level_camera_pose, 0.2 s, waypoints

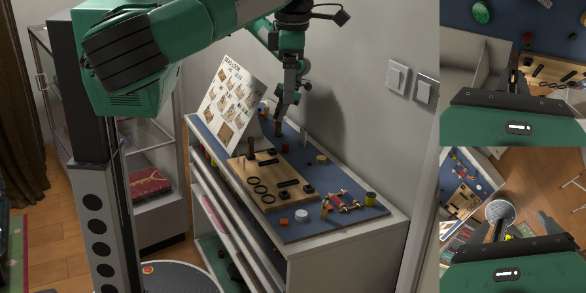R 133 353 877, 0 100 0, -14 0 -99, 110. L 204 764 1584, -36 92 -18, 39 -2 -92, 17. Base. Camera 911, -1 49 87, 100 2 0
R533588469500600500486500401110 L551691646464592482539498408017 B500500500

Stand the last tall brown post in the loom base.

L548690635463592484537498407009
